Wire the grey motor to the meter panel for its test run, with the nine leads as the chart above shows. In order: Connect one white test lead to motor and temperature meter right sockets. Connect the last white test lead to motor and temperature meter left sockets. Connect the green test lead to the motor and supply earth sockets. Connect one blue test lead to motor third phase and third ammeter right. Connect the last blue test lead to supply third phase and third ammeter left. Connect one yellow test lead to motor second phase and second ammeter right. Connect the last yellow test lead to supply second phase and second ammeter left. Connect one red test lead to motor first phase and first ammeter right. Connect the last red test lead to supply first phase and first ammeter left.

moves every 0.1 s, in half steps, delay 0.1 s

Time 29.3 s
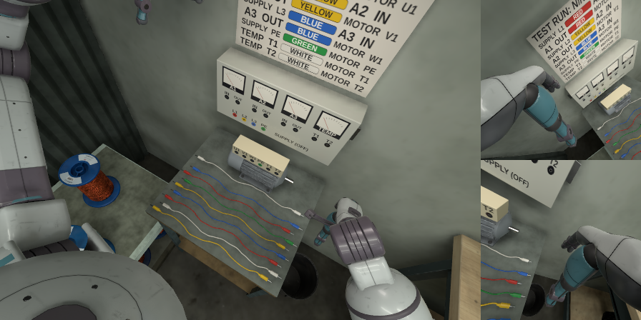C558 R580677302500600500566500575119t521486652i530630654m506630655e603668184 L463564382501600500435501424119t521514652i530370654m506370654e366592364

hold
B496498506
B487494521
B476490538
B467486551
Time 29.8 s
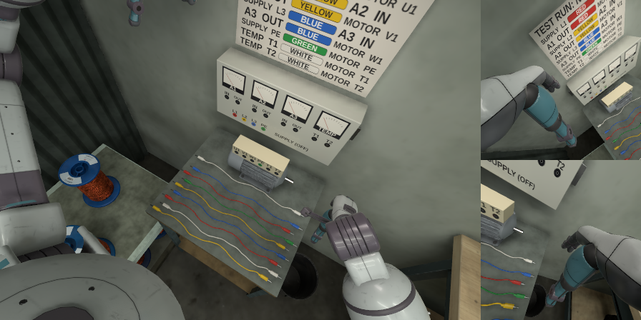C558 R576678305499600499563501578119t521486652i530630654m506630655e603668186 L456565381500600500438500422119t521514652i530370654m506370654e361592359

B465485554
B469486547
B480491531
B492496513
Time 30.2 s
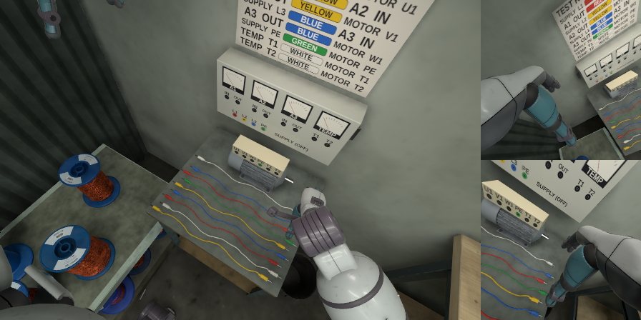C558 R554676309501600500550500586119t521486652i530630654m506630655e600668198 L424564364501600501450502413119t521514652i530370654m506370654e335592332

hold
hold
hold
hold
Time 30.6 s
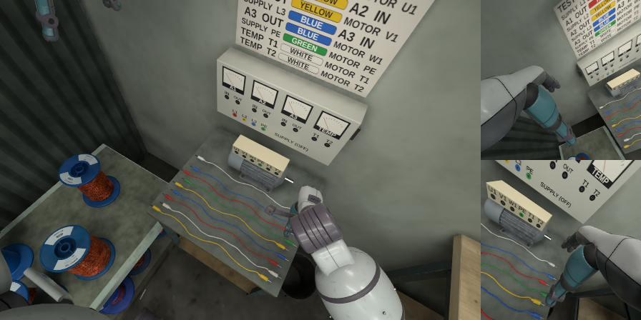C558 R554678311500600499550501587119t521486652i530630654m506630655e600668199 L424565366501600500451500413119t521514652i530370654m506370654e332592328

hold
hold
hold
hold
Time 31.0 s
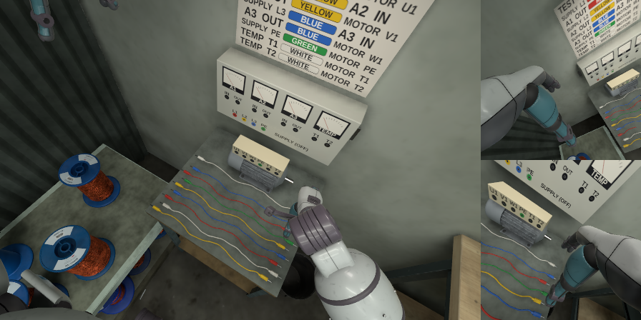C558 R554677310500600500550500587119t521486652i530630654m506630655e600668199 L424564365501600501451501413119t521514652i530370654m506370654e332592328

hold
hold
L500500498
R500502500e499496496 L500502500e496498499
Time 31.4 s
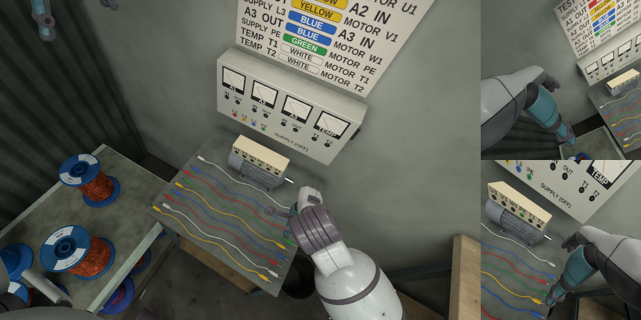C558 R554677310500600500550500587119t521486652i530630654m506630655e600668199 L424564365501600501451501413119t521514652i530370654m506370654e332592328

Re498492492 L500502502e493494498
R500502500e498488490 Le491492496
Re498486490 L500502500e489490497
Re497484488 Le486488495
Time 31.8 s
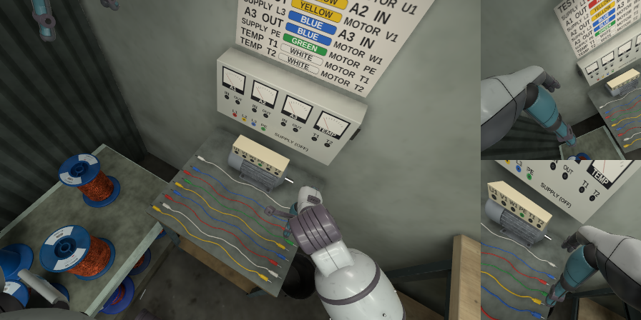C558 R554677310500600500550500587119t521486652i530630654m506630655e600666198 L424565365501600501451501413119t521514652i530370654m506370654e331591327

R500502500e495480487 Le484486496
Re494478485 L500504500e484484494
Re494474485 Le482482492
Re494474483 Le482482492
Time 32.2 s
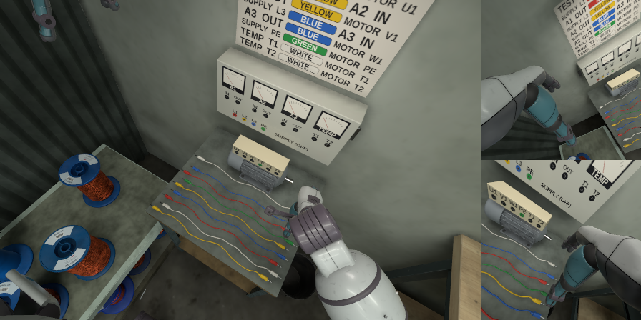C558 R554678310500600499550501587119t521486652i530630654m506630655e599662195 L424565365501600501451501413119t521514652i530370654m506370654e327587326

Re494470483 Le481478490
Re494470483 Le481478488
R500502500e494472483 Le481478490
Re492470483 Le481476490
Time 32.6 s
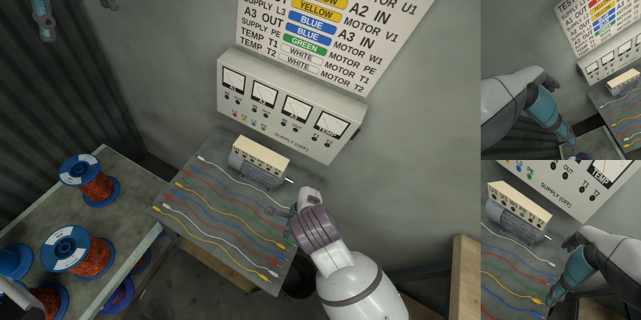C558 R554677310500600499550500587119t521486652i530630654m506630655e598656192 L424565365501600501451501413119t521514652i530370654m506370654e323583324

Re492466483 Le480474486
Re492466483 Le480472486
Re490466484 Le480472486
Re490464486 Le480472484
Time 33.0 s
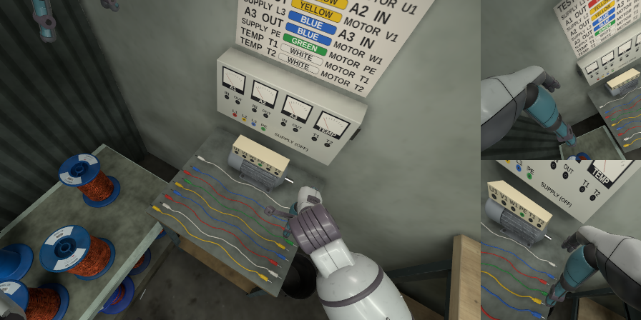C558 R554678310500600499550501587119t521486652i530630654m506630655e596649189 L424565365500600501451501413119t521514652i530370654m506370654e319577321

Re491466488 Le482472484
R498500499e491472488 L500500498e486476487
Re491476490 Le487478489
R500498500e494480491 Le489482488
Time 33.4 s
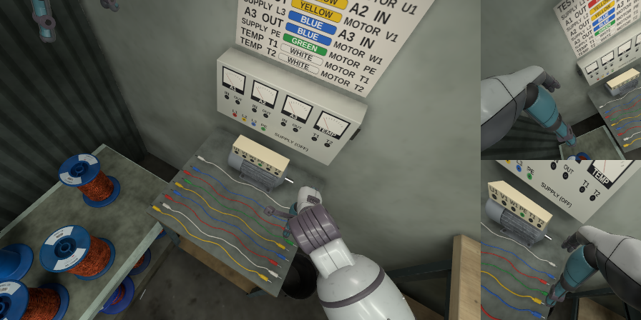C558 R554678310500600499550501587119t521486652i530630654m506630655e594641186 L424565365500600501451501413119t521514652i530370654m506370654e316571318

Re497484495 L498498500e491486490
R500496500e497486497 Le494488493
Re497490497 L500496500
hold
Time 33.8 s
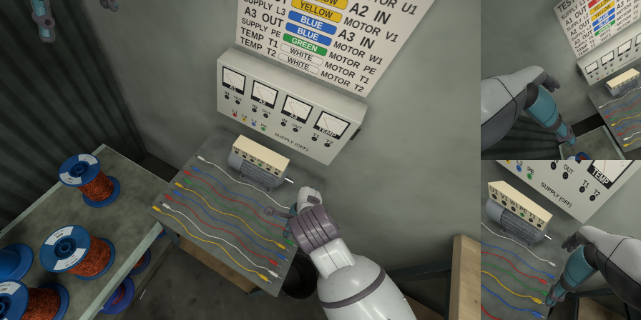C558 R554677310500600499550500587119t521486652i530630654m506630655e593638185 L424565365501600501451501413119t521514652i530370654m506370654e314568316

hold
hold
hold
L500498498
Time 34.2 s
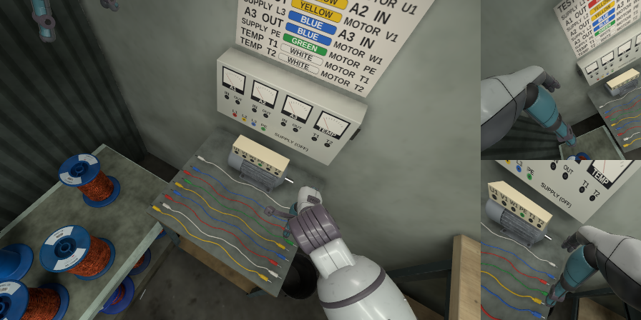C558 R554677310500600499550500587119t521486652i530630654m506630655e593637184 L424565365501600501451501413119t521514652i530370654m506370654e314567316

E497497
E481482
E457461
E439445
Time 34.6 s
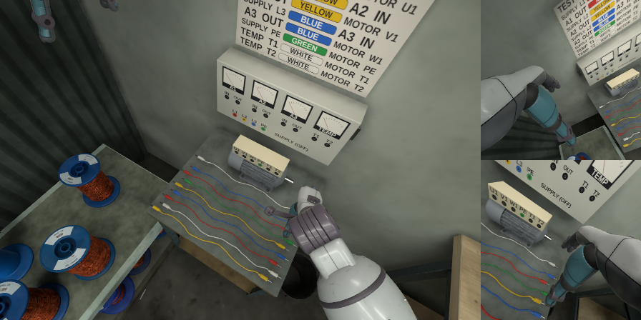C558 R554677310500600499550500587119t521486652i530630654m506630655e593637184 L424565365501600501451501413119t521514652i530370654m506370654e314567316

E441446
E461464
hold
hold
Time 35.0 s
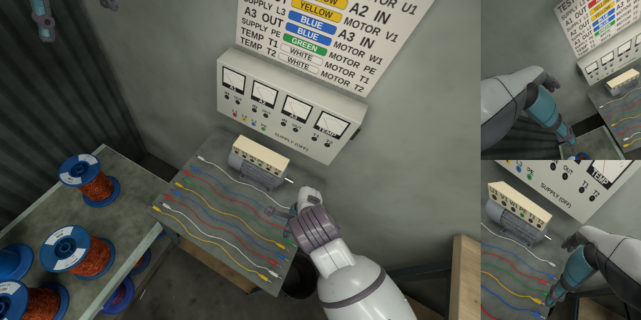C558 R554677310500600499550500587119t521486652i530630654m506630655e593637184 L424565365501600501451501413119t521514652i530370654m506370654e314567316

hold
hold
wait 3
Li498500500m500512500
Li495500500m500542491
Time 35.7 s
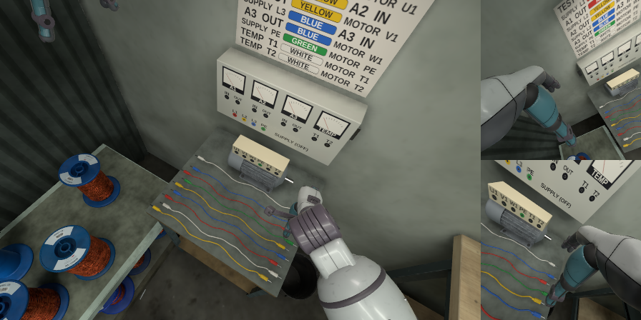C558 R554677310500600500550500587119t521486652i530630654m506630655e593637184 L424565365501600501451501413119t521514652i530370654m506370654e314567316

Li493500499m501566464
Li494500499m502556446
Lm501528457
Lm500508477
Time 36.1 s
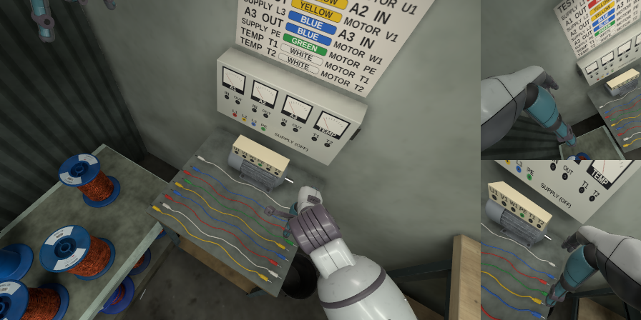C558 R554677310500600500550500587119t521486652i530630654m506630655e593637184 L424565365501600501451501413087t521514652i523371653m507442609e314567316

Lm501502490
hold
hold
Ri499500500m500495500
Ri496500500m500471496
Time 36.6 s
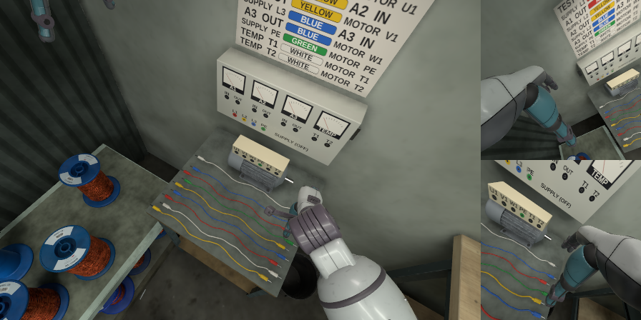C558 R554677310500600500550500587119t521486652i530630654m506630655e593637184 L424564365501600501451501413085t521514652i522371653m508446593e314567316

Ri494500499m501438475
Ri493500499m502439452
Rm502463450
Rm502486471
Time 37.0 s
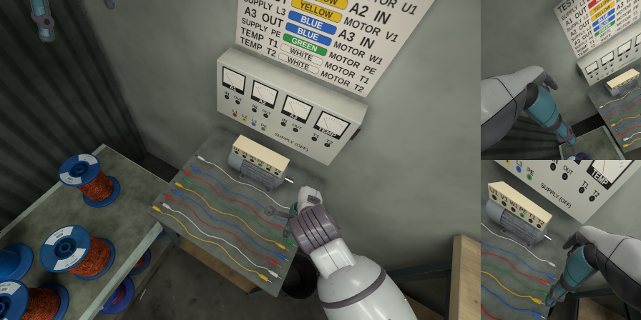C558 R554677310500600500550500587092t521486652i524629653m507568627e593637184 L424564365501600501451501413085t521514652i522371653m508446593e314567316

Rm501496490
Rm500498493
hold
hold
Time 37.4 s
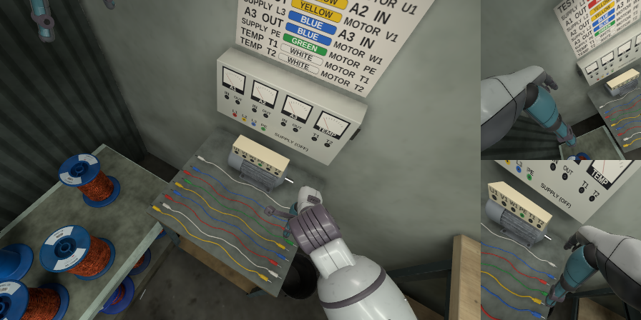C558 R554677310500600500550500587086t521486652i521629653m508555597e593637184 L424564365501600501451501413085t521514652i522371653m508446593e314567316

hold
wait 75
R508500498t500502501i500491502 L504508502t500498501i500509502
R517502493t500505501i500487502 L508518502t500495501i500513502
R527506491500502500500t500508501i500487501 L515534505t500492501i500514501
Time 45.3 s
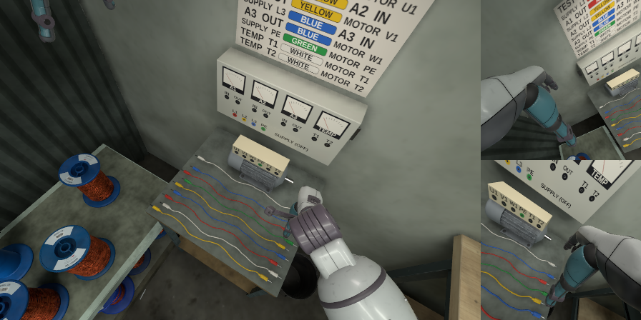C558 R554677310500600500550500587084t521486652i521627653m508554593e593637184 L424565365501600501451501413083t521514652i522373653m508446593e314567316

R537512493t500510501i500489500 L520546507500502500500t500490501i500511500
R543522499t500511501i500490500 L527564510t500489501i500510500
R545530506i500490498 L533576513i500510498
R545542518503502501500i501490492 L538590515i500510492e505518509
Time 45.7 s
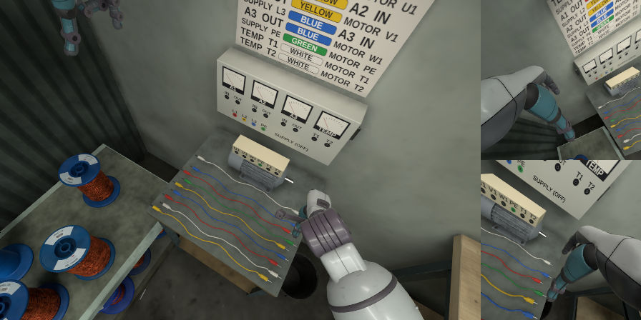C558 R562680308500600499550500586064t522498655i521610654m508554593e593636180 L428575367500600501451501413063t522502655i522391654m508446593e314570317

R544552528t500502498i502490487 L542598517499502498500t500498498i502510487
R536562535t500506499i503491484 L544600516t500494499i503509484
R528562541t500509499i502492489 L543600515500502500500t499491499i502508489
R523558540t500508498i501492495e489520529 L539602512500502500500t500492498i502508495e515520514
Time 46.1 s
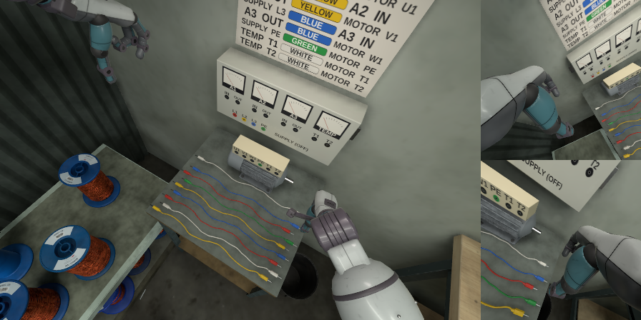C558 R571691314499600500551500586050t522505653i524594640m508554593e592640180 L437595370500600500450500414049t522495653i524406640m508446593e316575320

R519550533t500509492i501491499 L535604510t501491492i501509499e514518513
R513538523t502511484i501489500 L532602503t502489484i501510500
R506530515t502511483i501495500 L529604498t502489483i500505500
R503516510t501510489i500495500 L525604495t501490489i501505500
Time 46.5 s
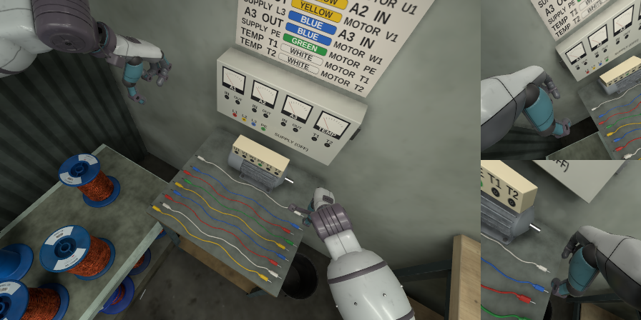C558 R575702321499600500551500586030t523518645i526583635m508554593e590644186 L445618373500600500449500414030t523482645i526417635m508446593e320580324

R502510503t500510495i500497500 L519608494500502500500t500490495e510530510
Rt500509499 L518606495t500491499e509524508
L520602498i500501500
R500498500 L520596502501500497500
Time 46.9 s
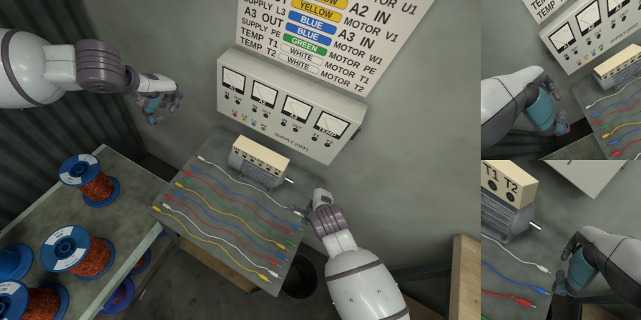C558 R576705322500600500551500586015t524531633i526578635m508554593e589645187 L450641372499600499448499414014t524469633i527422635m508446593e323586326

Rt500502500 L517600509t501497500
Rt500502500 L518592520t500496500e522528515
Rt500503500 L518588524e528524516
Rt500499500 L519586529t500500499i500502499e531528517
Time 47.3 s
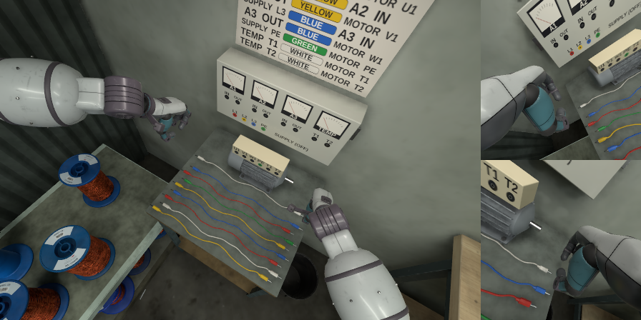C558 R576704322500600501551500586011t524535634i526578635m508554593e589645187 L454662374500600499448500414009t524464634i526422635m508446593e327593329

Rt501502499i501497499m500500499 L518584531t500498498i500504498m500500497e530532515
Rt500501500i500499500m501500500 L521584532t500499500i500499500m500499500e532534516
Rt500501500i500499500 L519582533t500498500i500501500m500499500e534532515
Rt500502500i500501500m500500501 L517578530t500499501i500498501m500500502e534530515
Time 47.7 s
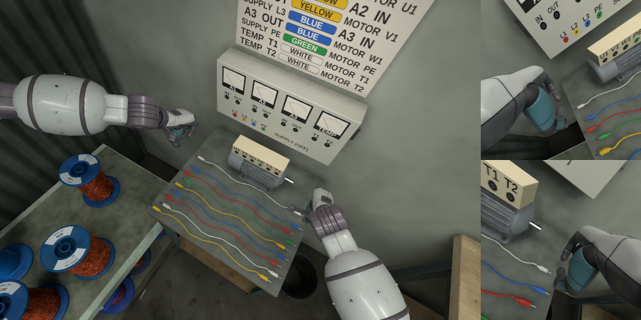C558 R576704322500600501551500586008t524537633i527577635m508554592e589645187 L459680381500600499448499414006t524462633i527424634m508446591e335599333

Ri500501500 L516572528e533526513
L513562523e526530508
L510548517e522524506
L506538510
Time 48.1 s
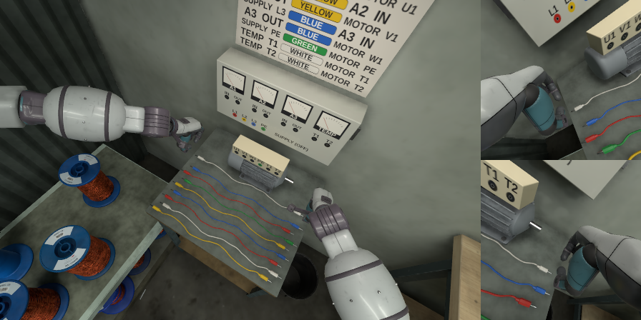C558 R576704322500600501551499586007t524538633i526577635m508554593e589645187 L462696387500600499448499415006t524461633i527423635m508446593e342605336

L505524509
L502514503
L501508502
hold
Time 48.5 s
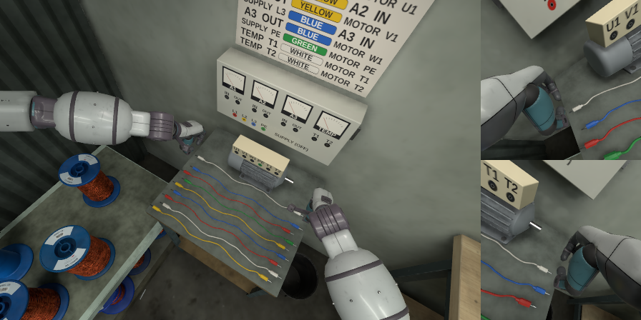C558 R576704322500600501551500586007t524538633i526578635m508554593e589645187 L463702388500600500448500415006t524461633i527423635m508446593e344608337

hold
hold
R491514505 L502516499
R479530512 L506538499
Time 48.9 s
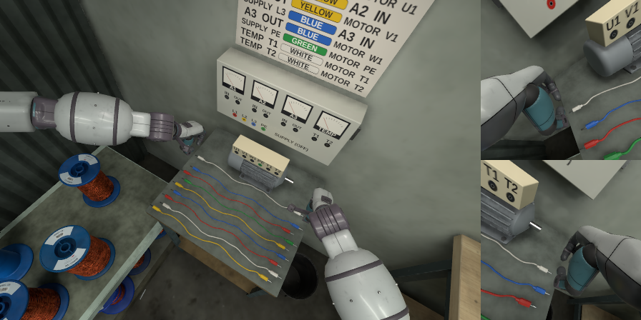C558 R576704322500600501551499586007t524538633i526578635m508554593e589645187 L464703389500600500448500414006t524461633i527423635m508446593e344609337

R467550519497500499500 L511560499502500499500
R463560524499502498500 L513570499e525532504
R469560518 L509564500503498501500e525528504
R483550510 L506546499e517524502
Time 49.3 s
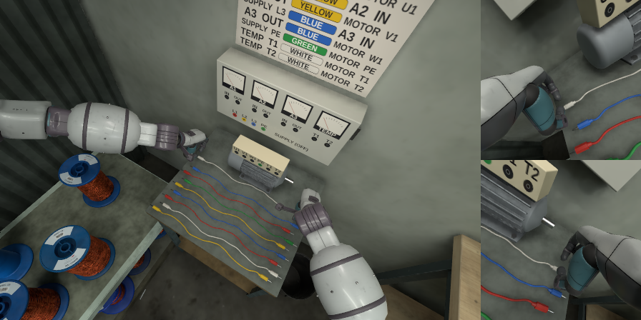C558 R569716326500600499552500586007t524539633i526578635m508554593e585651191 L466716388500600500448501414006t524461633i527423635m508446593e348614338

R497532502 L508528493e512516500
R504522495 L509516492
R508510493 L512504493
R508506493 L513504490
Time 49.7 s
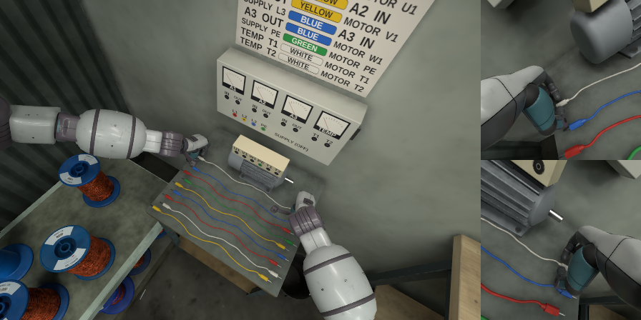C558 R568722327501600500552500586007t524539633i526578635m508554593e583655193 L468721387500600501449501414006t524461633i527423635m508446593e352618338

R507502496 L512502493
L507502496
hold
hold
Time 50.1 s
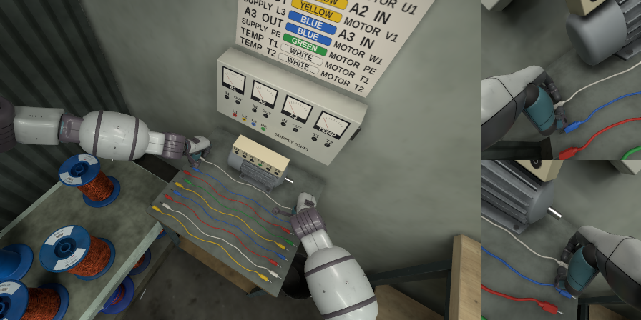C558 R569723326500600500552500586007t524539633i526577635m508554593e583655192 L470722386500600501449501414006t524461633i527423635m508446593e353619338

hold
L500502500
R501500502t500503500i500497500 Lt500496500i500503501
R504502502t500505500i500495500 L500504500t500495500i500504501
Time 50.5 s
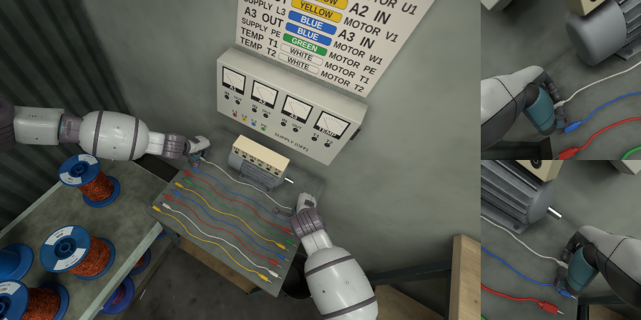C558 R569723326501600500552500586007t524539633i526577635m508554593e583655192 L470722386500600501449501414006t524461633i527423635m508446593e353619338

Lt500495500i500505501
Rt500503500i501496501 L500504500t500497500i500505500
Rt500503500i501496501 Lt500497500i501505500
Rt500499499i500500501 Lt500500499i500501500m500500499
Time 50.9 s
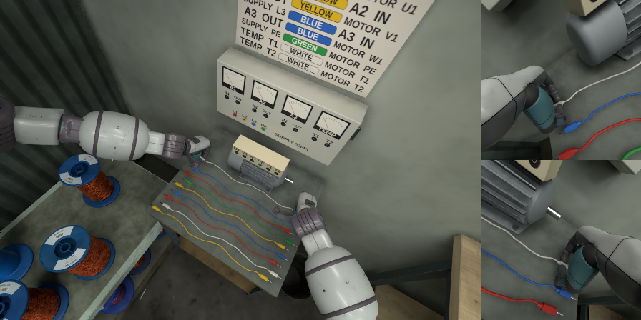C558 R570723326501600500552500586000t524543634i527572635m508554593e583655192 L470721386500600501449501414000t524456634i527428635m509446593e353619338

R500504500t500500499i500499499m500500499 Lt500498498i500502499m500500497
Rt500503498i500497498m500500496 Lt501496497i501504498m500501496
Rt501505498i501496498 Lm500500496
Rm500500496 Lt501495498i501505498m500500496
